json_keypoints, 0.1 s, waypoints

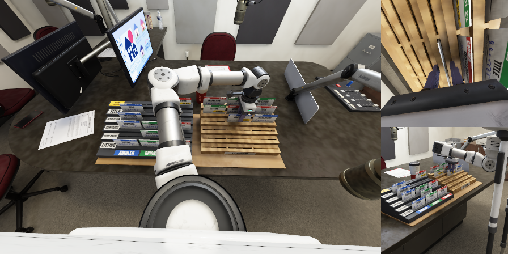R 701 -244 137, 0 0 -100, 100 1 0, 26. Base. Head 2 52. Camera 245 2 634, 61 2 -79, 3 -100 0
{"arm": {"points": [700.8, -244.2, 257.1, 678.3, -244.7, 137.0, 724.5, -244.3, 137.2]}, "base": [0.0, 0.0, 0.000], "head": [0.030, 0.914]}

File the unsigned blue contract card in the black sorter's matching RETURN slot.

{"arm": {"points": [700.8, -243.4, 257.4, 691.3, -244.3, 137.4, 711.5, -244.2, 137.5]}, "base": [0.2, -0.4, 0.000], "head": [0.026, 0.914]}
